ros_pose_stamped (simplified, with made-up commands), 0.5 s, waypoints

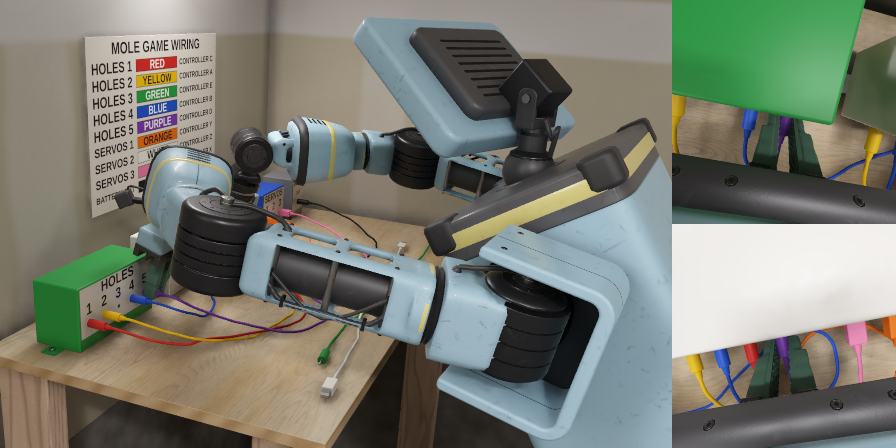R 703 -38 48, 26 12 -96, 15 -98 -8, 12. L 676 159 48, 29 4 -96, 14 -99 0, 11. Base. Camera -74 968 506, 45 -85 -30, -87 -48 6
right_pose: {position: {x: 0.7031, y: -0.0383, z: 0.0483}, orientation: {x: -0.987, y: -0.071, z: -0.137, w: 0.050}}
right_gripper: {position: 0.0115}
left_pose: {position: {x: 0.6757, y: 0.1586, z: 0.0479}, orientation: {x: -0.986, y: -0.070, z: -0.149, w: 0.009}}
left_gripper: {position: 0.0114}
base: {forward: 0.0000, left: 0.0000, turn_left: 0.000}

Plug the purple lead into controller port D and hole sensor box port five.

right_pose: {position: {x: 0.7013, y: -0.0386, z: 0.0484}, orientation: {x: -0.987, y: -0.071, z: -0.134, w: 0.051}}
right_gripper: {position: 0.0265}
left_pose: {position: {x: 0.6736, y: 0.1582, z: 0.0478}, orientation: {x: -0.987, y: -0.071, z: -0.147, w: 0.010}}
left_gripper: {position: 0.0264}
base: {forward: -0.0008, left: -0.0001, turn_left: 0.000}
